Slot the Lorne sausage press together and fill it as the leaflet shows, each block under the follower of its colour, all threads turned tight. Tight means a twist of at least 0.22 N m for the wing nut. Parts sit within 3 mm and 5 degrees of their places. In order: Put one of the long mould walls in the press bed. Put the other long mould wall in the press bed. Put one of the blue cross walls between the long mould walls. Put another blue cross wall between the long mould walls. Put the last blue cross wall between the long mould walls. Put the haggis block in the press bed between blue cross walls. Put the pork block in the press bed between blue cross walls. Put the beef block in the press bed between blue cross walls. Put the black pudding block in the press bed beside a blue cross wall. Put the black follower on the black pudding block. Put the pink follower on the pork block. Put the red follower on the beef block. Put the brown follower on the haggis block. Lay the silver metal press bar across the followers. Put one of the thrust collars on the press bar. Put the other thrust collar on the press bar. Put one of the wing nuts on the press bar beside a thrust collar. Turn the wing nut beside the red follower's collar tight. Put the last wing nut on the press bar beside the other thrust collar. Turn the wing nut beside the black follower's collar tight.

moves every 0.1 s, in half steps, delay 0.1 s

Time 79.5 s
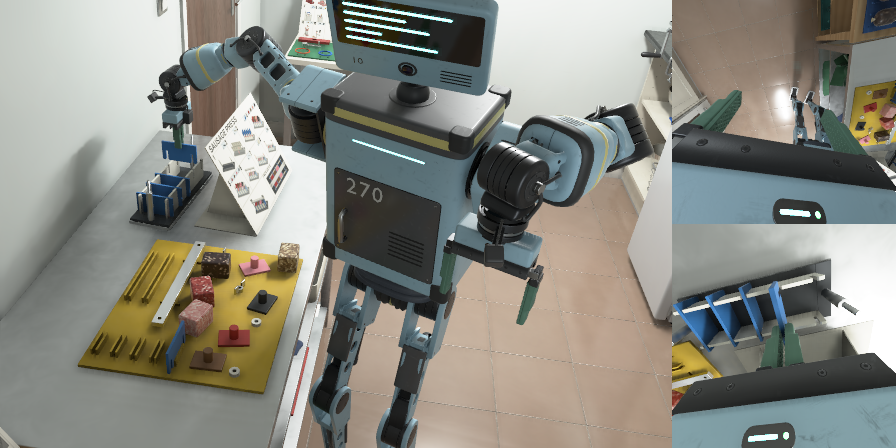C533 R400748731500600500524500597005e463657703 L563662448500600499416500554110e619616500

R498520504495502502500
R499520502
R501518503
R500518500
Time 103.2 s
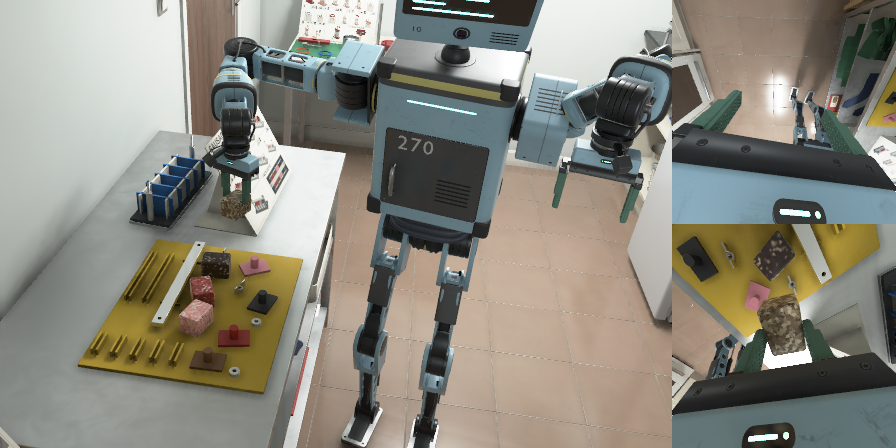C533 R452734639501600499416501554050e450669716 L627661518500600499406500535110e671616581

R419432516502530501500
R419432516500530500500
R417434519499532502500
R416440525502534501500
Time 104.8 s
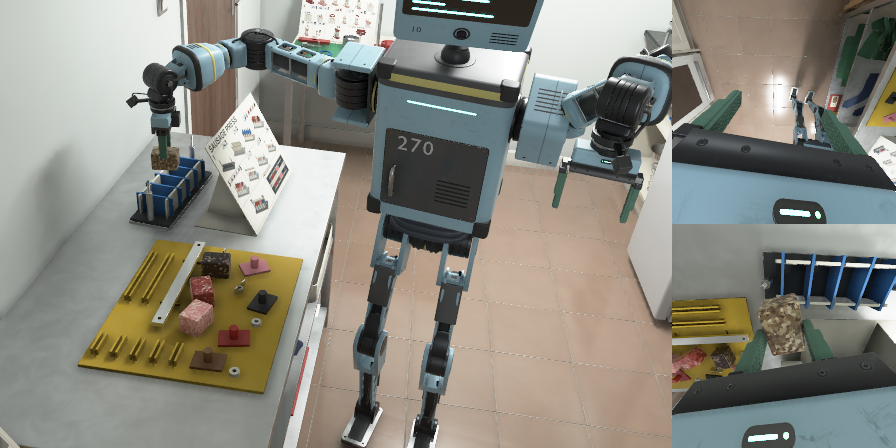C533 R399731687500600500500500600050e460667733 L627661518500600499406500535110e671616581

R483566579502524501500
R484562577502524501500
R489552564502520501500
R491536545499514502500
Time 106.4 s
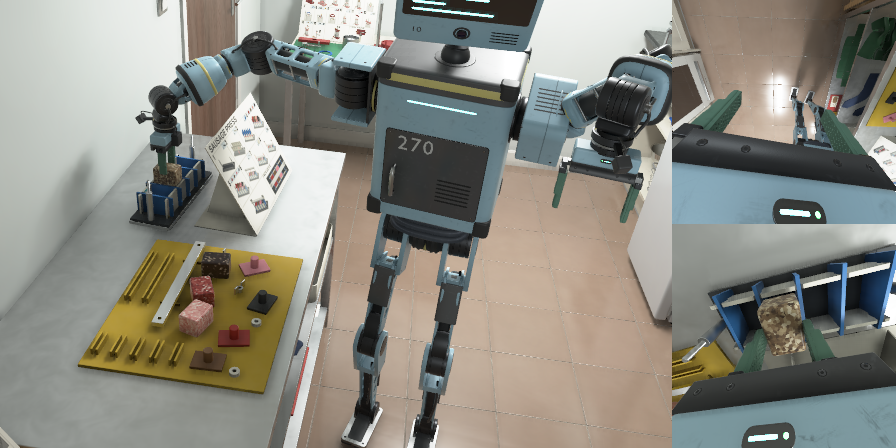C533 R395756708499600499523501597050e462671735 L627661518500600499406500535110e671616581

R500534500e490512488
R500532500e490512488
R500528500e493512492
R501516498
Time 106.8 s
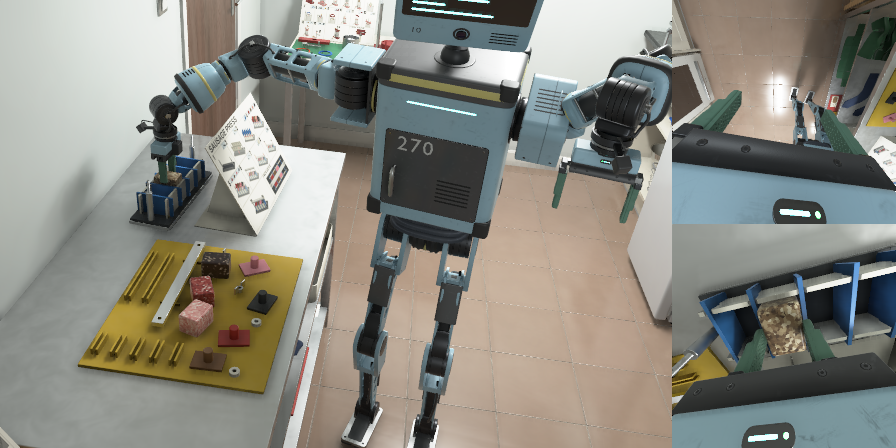C533 R395763708500600499524501597050e460673733 L627662518500600499406500535110e671616581

hold
hold
hold
R500498500500500500511
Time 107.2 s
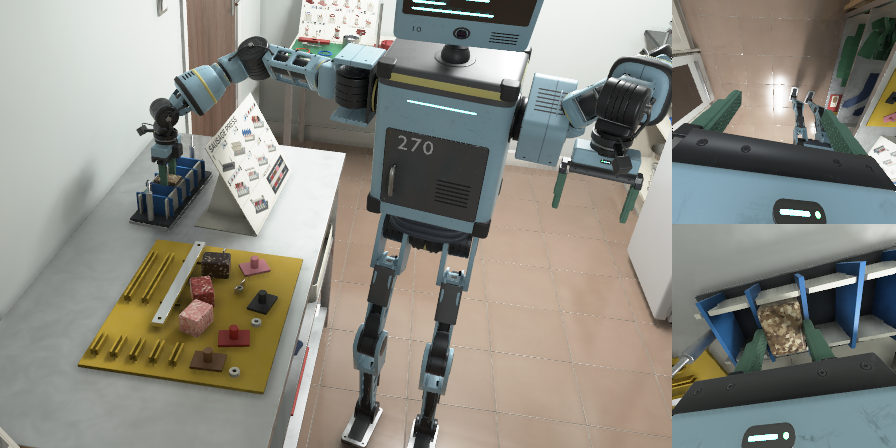C533 R395765708499600499524501597050e460674733 L627662518500600499406500535110e671616581

R499500502
hold
hold
R501496498
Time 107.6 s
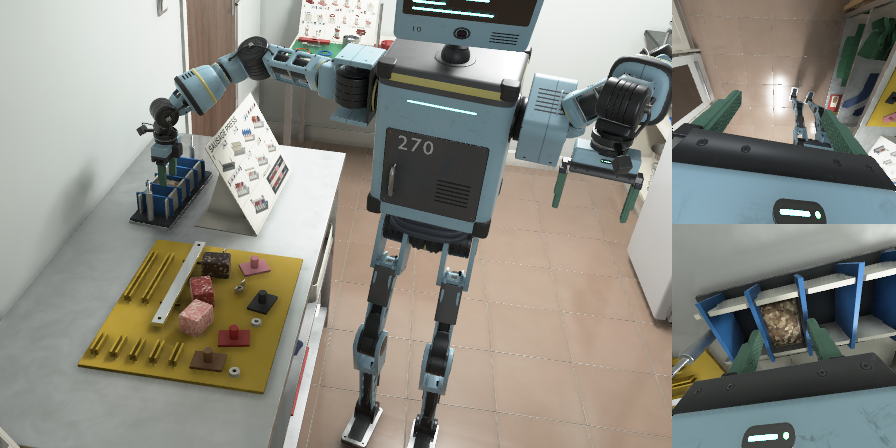C533 R395765708499600499524501597061e460674732 L627661518500600499406500535110e671616581

R502476492
R505452485501502498533
R513442460
R520442432500504500500
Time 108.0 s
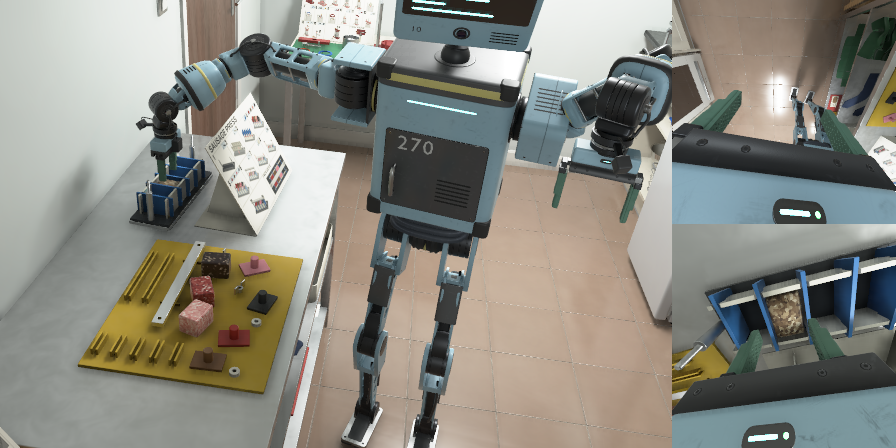C533 R396757705500600499524501597071e461672734 L627661518500600499406500535110e671616581

R523442418e502492501
R523442413500504500500
R524440411500504500500
R526442412500504500500
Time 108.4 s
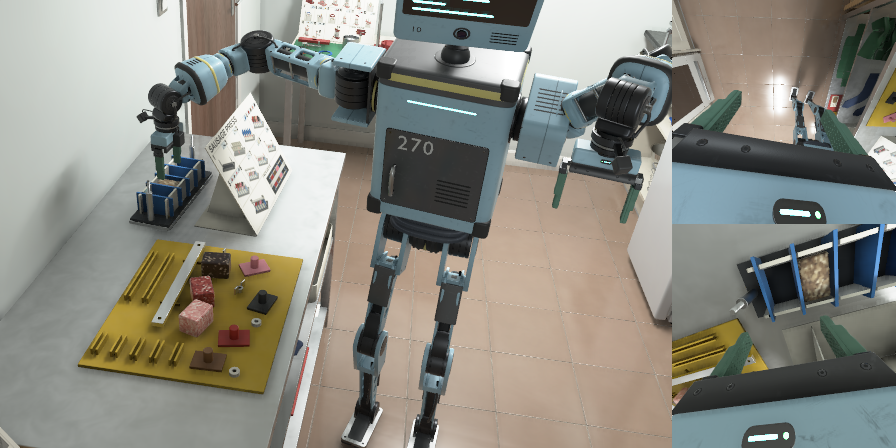C533 R401744687499600499527501596094e461669734 L627662518500600499406500535110e671616581

R526446410500504500500
R526450406500504500500
R528462402501506498500
R529474401501506498500
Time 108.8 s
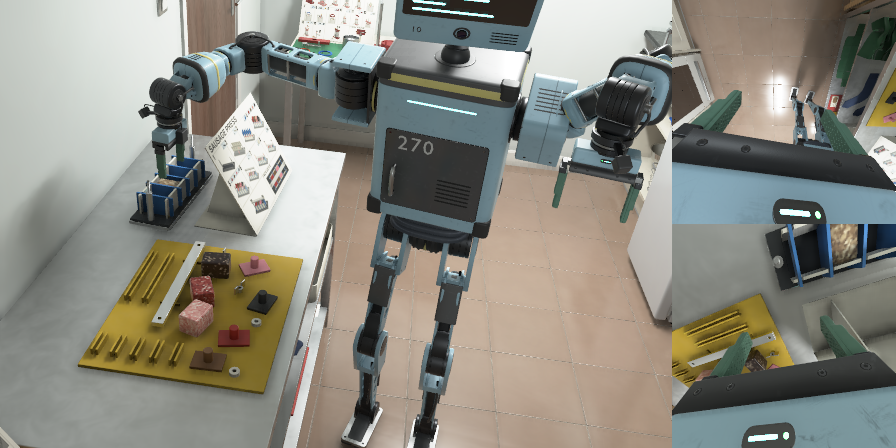C533 R407732667499600500530501595094e457668728 L627661518500600499406500535110e671616581

R530486399500504500500
R529496396500504500500
R531508397500504500500
R531518397498504499500
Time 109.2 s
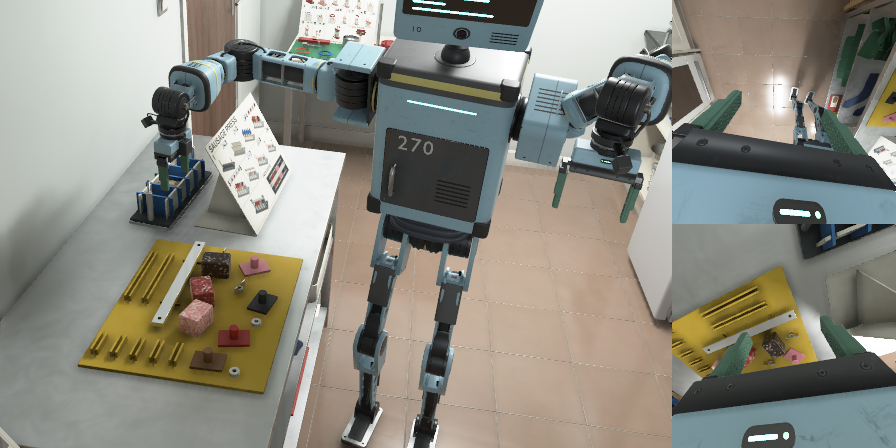C533 R414730645500600500534500594094e450670715 L627661518500600499406501535110e671616581

R529530401498506499500
R528538402
R527542404499504502500
R528544407499504502500e490514412
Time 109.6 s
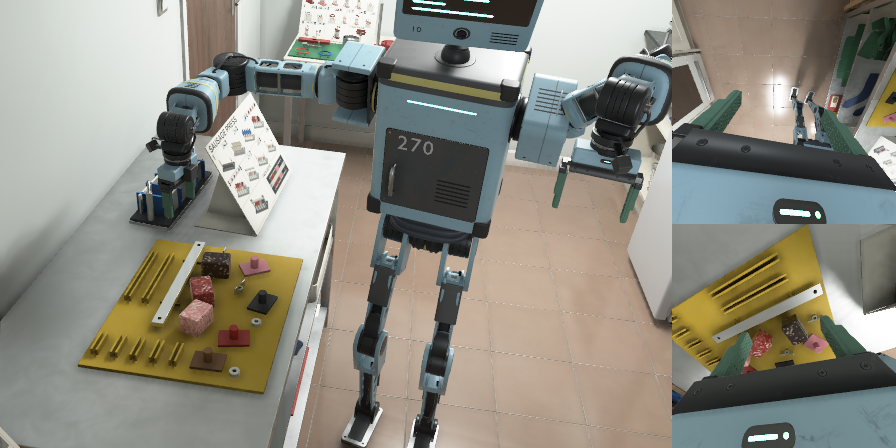C533 R421737622500600500537500593094e445673698 L627661518500600499406501535110e671616581

R528546407500504500500
R526544406500504500500
R528550407500504500500
R528548407499504502500
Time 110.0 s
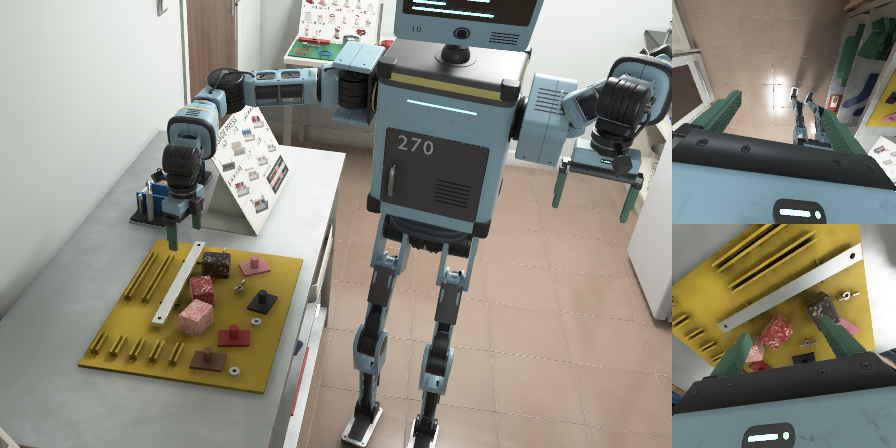C533 R427747602501600501540499592094e444678678 L627662518500600499406501535110e671616581

R528546407499504502500
R528546407500504500500
R528544407500504500500
R528544411499504502500
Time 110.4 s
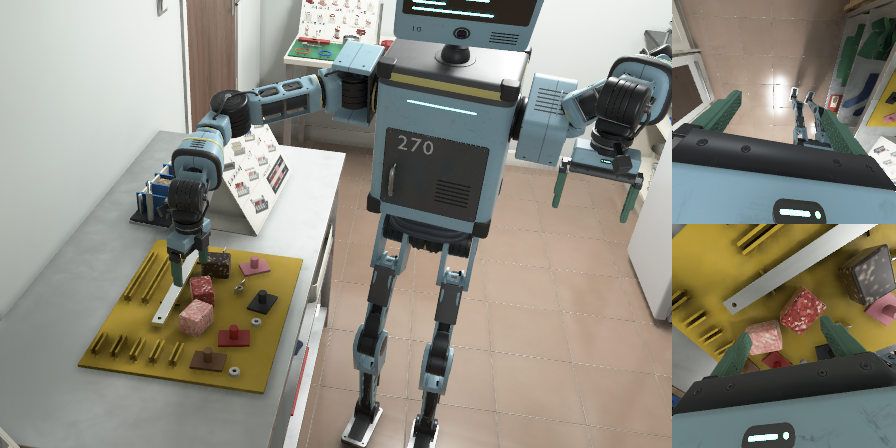C533 R433757581501600501543499590094e448684656 L627661518500600499406501535110e671616581

R522536428497504501500
R514524449
R506512474
hold
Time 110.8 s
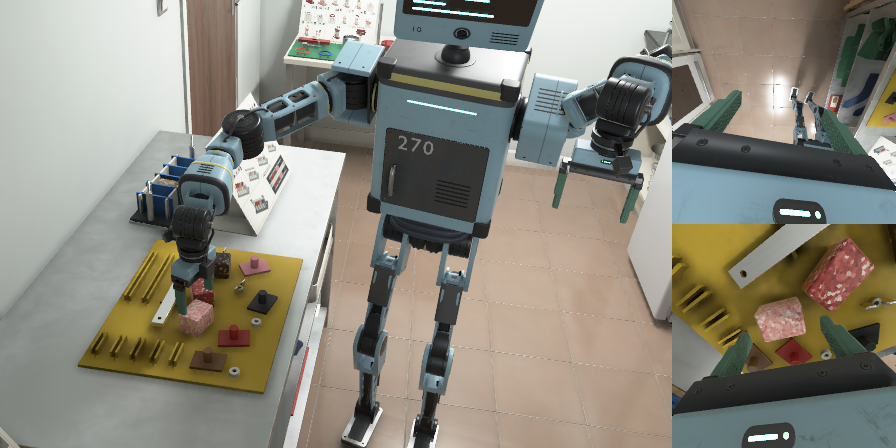C533 R438764567501600500545499589094e458690639 L627661518500600499406500535110e671616581

hold
hold
R501518498500498500500
R502534496500496500500
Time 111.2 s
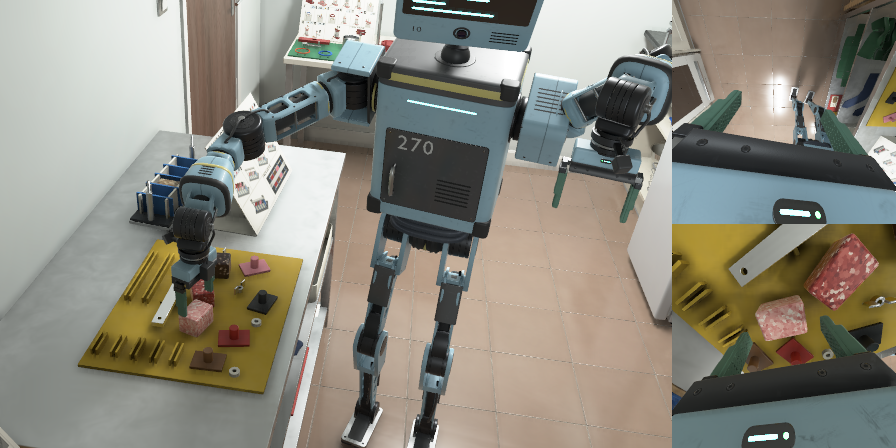C533 R437765566500600500545500589094e459690638 L627661518500600499406500535110e671616581

R502538496
R499530497
R500518500
hold
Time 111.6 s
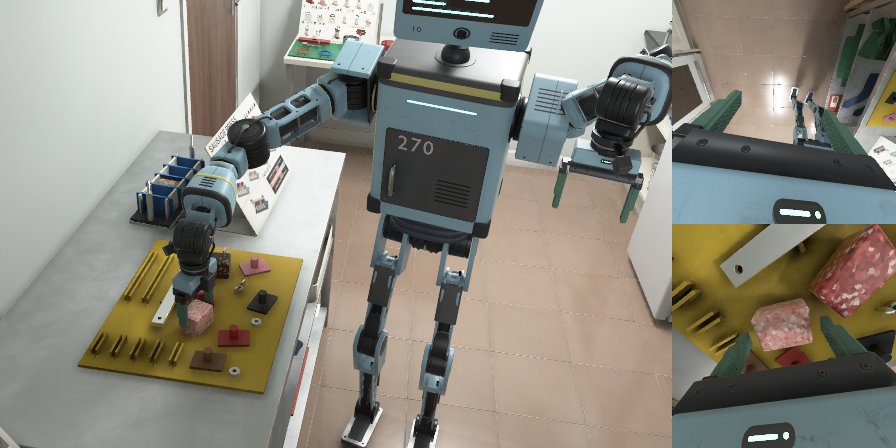C533 R438772566500600500544500590094e462694635 L627662518500600499406500535110e671616581

R500500500
R499500502500500500474
hold
R500500500
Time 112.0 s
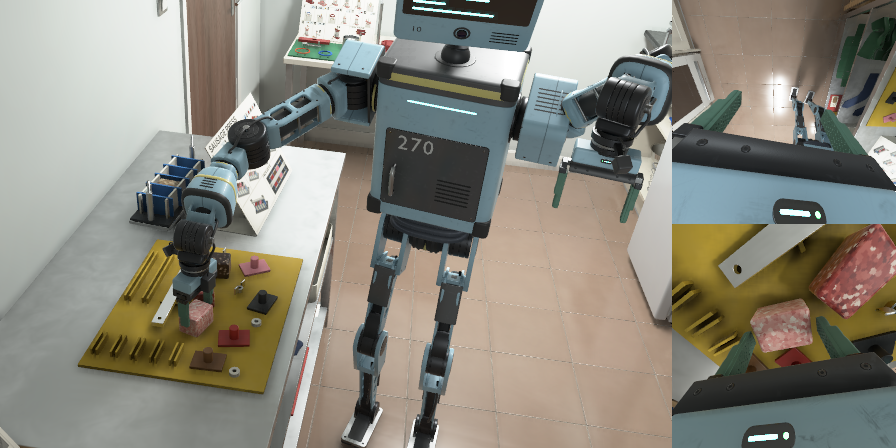C533 R438772566500600500544500590077e462694635 L627661518500600499406500535110e671616581

hold
R501500498500500500496
hold
R500496500
R500470500
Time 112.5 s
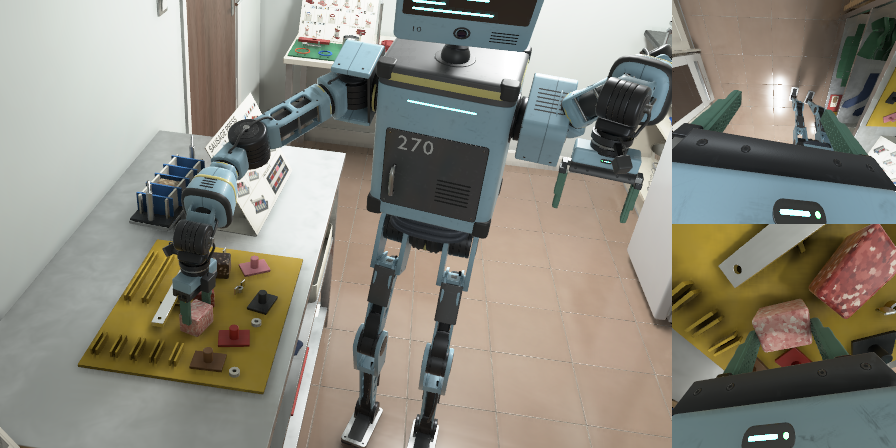C533 R438772566500600500544500590069e462694635 L627661518500600499406500535110e671616581

R498438499
R498412499
R500398500e475446519
R500392500e478444518
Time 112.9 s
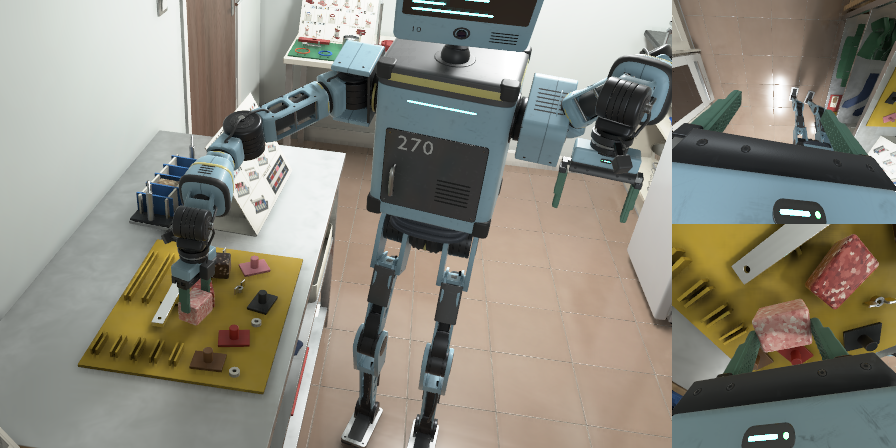C533 R437761566500600500544500590069e458688638 L627661518500600499406500535110e671616581

R500394504e482450518
R493402523500492500500e477454533
R483414547500484500500
R474444574501476498500
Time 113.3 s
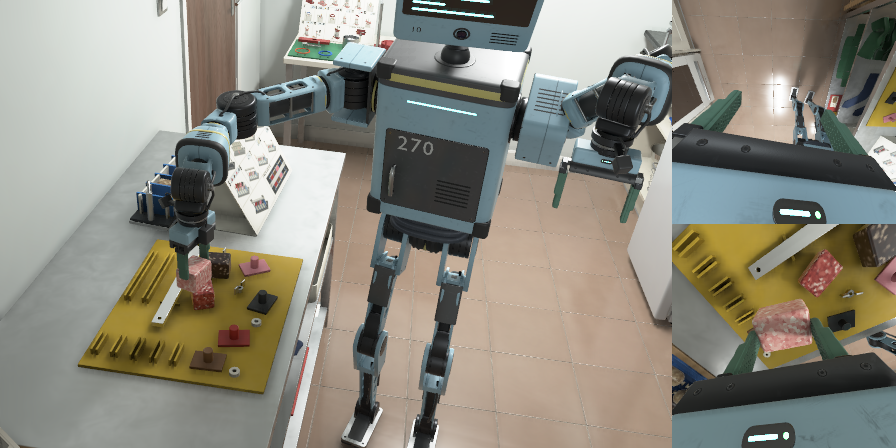C533 R437738568500600500541500591069e453677644 L627661518500600499406500535110e671616581

R468472591501470498500
R466490601501466498500
R466496601500466500500
R466500601500466500500
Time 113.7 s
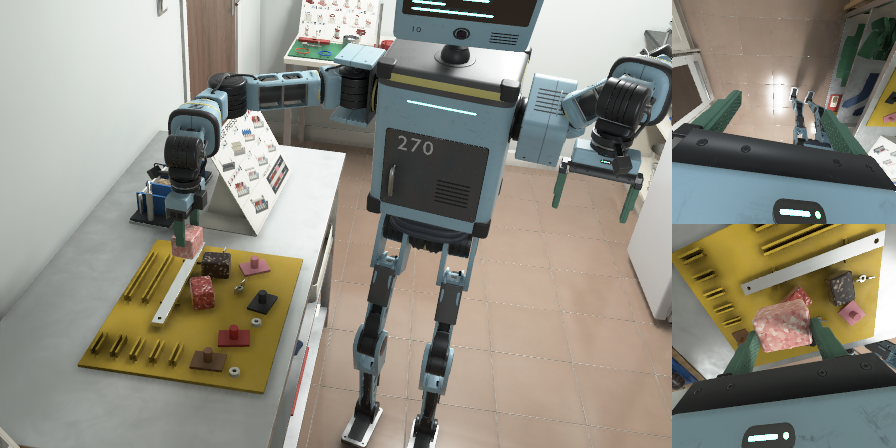C533 R430730587500600500520500598069e445673663 L627662518500600499406500535110e671616581

R467500602501466498500
R467498602501468498500
R466498601501468498500
R466498601501466498500
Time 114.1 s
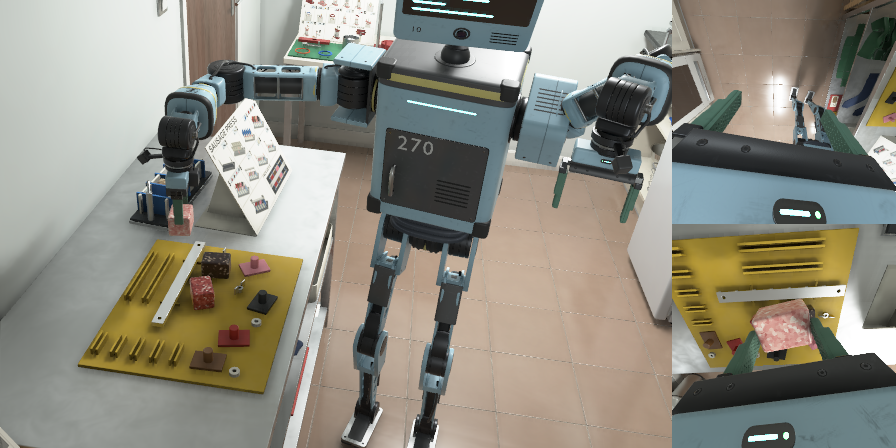C533 R423730610500600500495500600069e443673685 L627661518500600499406500535110e671616581

R466498601500466500500
R466498601502466501500
R467500602503466499500
R467500602501466498500
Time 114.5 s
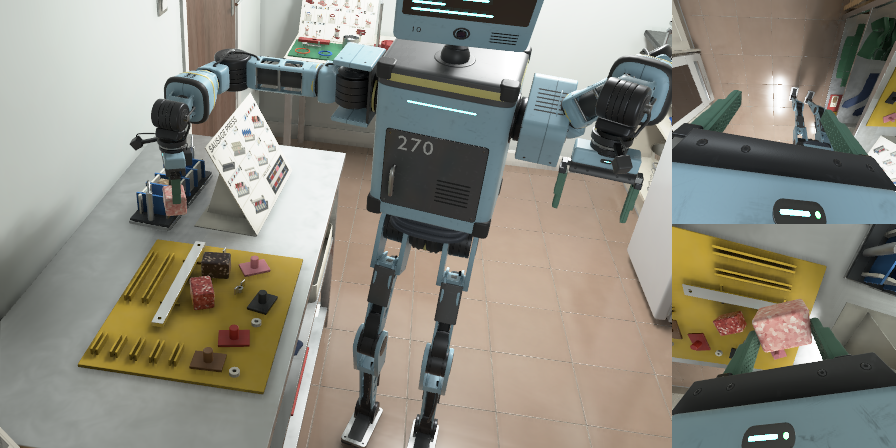C533 R415730632500600500469500595069e446672703 L627661518500600499406500535110e671616581

R466498601500468500500
R466498599500468500500e528500565
R468498600500466500500
R472504602501466498500
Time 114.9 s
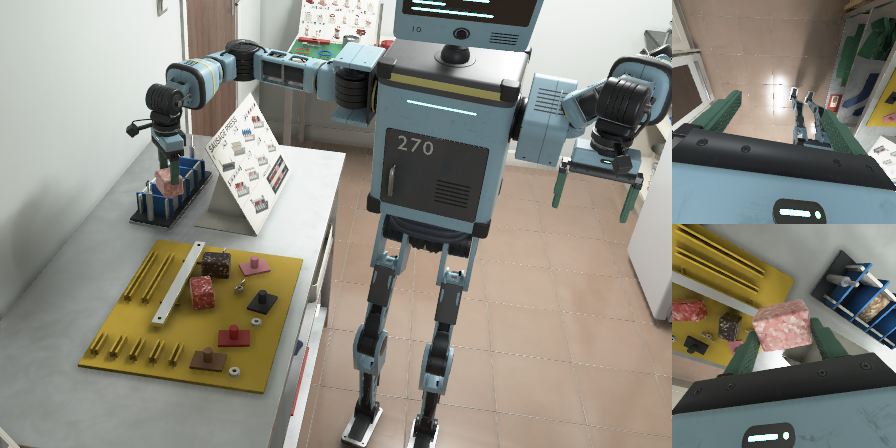C533 R408730655500600500446500584069e451671719 L627661518500600499406500535110e671616581

R473510605503466499500
R478518603502466501500
R485524602500468500500e532502547
R491530600500468500500e535506546
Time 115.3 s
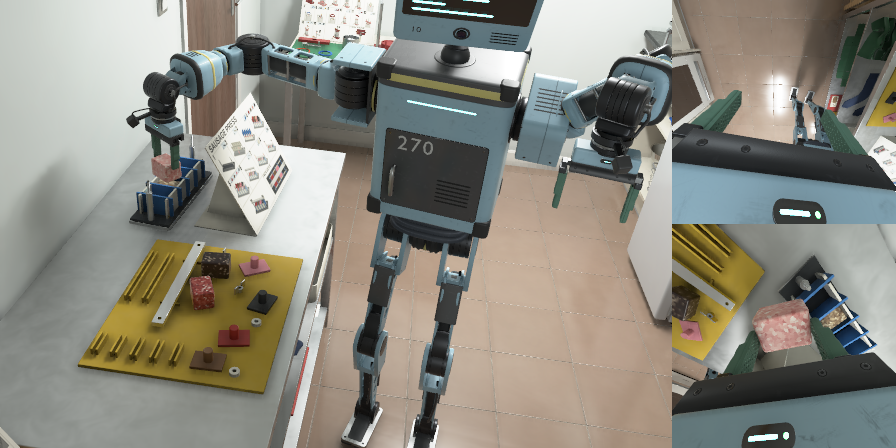C533 R402732677500600500426500567069e458669730 L627661518500600499406500535110e671616581

R493536599500468500500e532504540
R495538600501470498500e527502531
R493536599501470498500e526504528
R494536598500468500500e525508526
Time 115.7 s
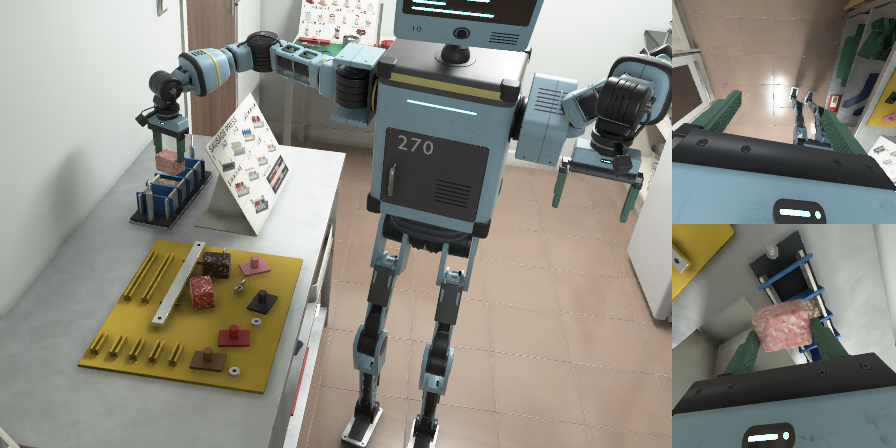C533 R400741700500600500412500548069e465670739 L627661518500600499406500535110e671616581

R496534594500470500500e522510522
R498530577500476500500
R497520552500484500500
R498508526500492500500
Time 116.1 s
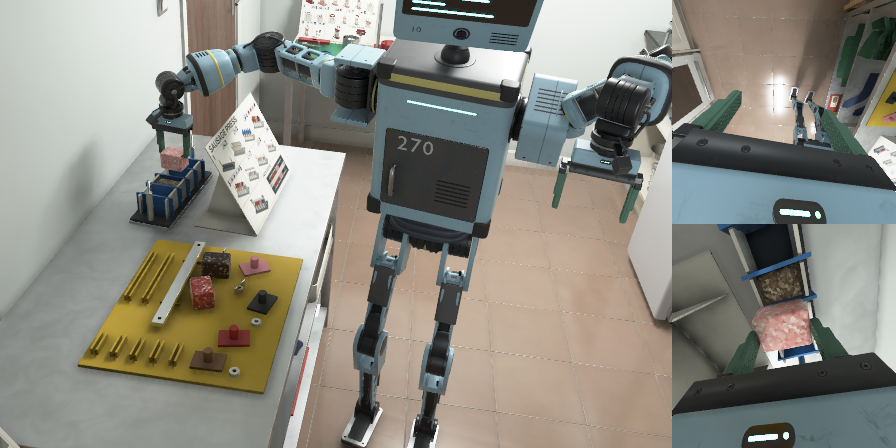C533 R399749720500600500404500528069e469672743 L627662518500600499406500535110e671616581

R500500509
hold
hold
R500510500
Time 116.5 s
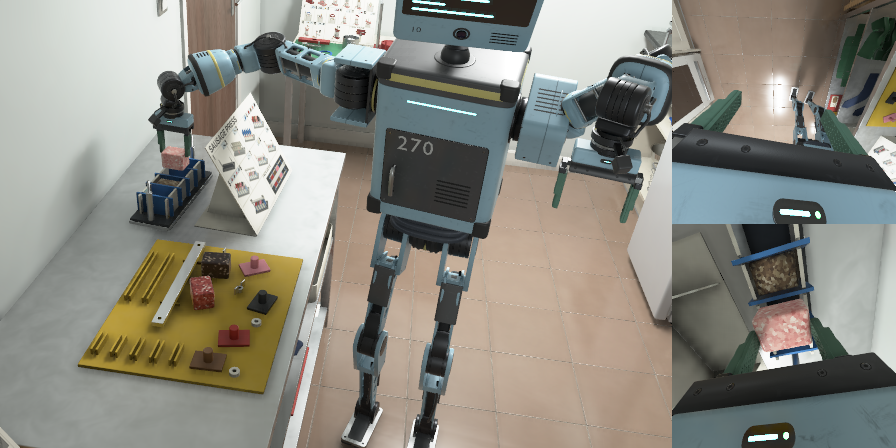C533 R398750723500600500403500524069e470673744 L627661518500600499406500535110e671616581

R499520502501500498500
R499520502
R500518500
R500518500
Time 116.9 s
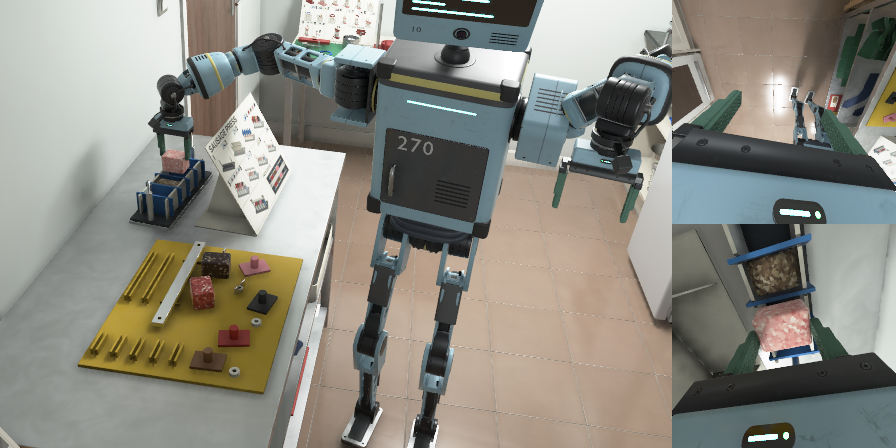C533 R398753724501600500403501524069e469674743 L627661518500600499406500535110e671616581

R500520500
R502528501
R500532500
R500532500e496516494
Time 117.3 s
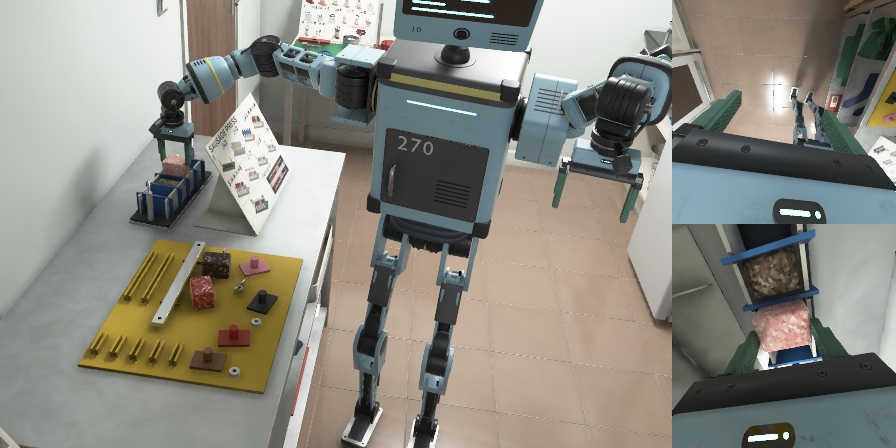C533 R398759724501600500403501524069e468675741 L627661518500600499406500535110e671616581

R501528498e497518496
R501516498e499508497
hold
hold
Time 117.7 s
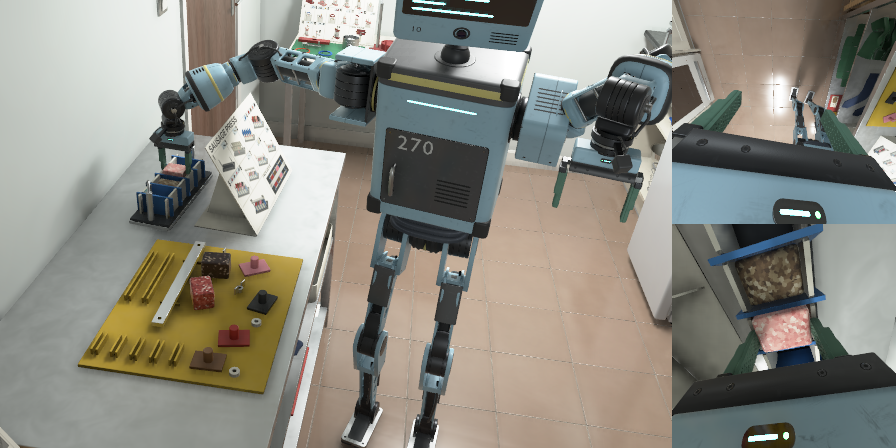C533 R398765723500600500403501524069e467678740 L627661518500600499406500535110e671616582

hold
R500500500500500500512
hold
hold
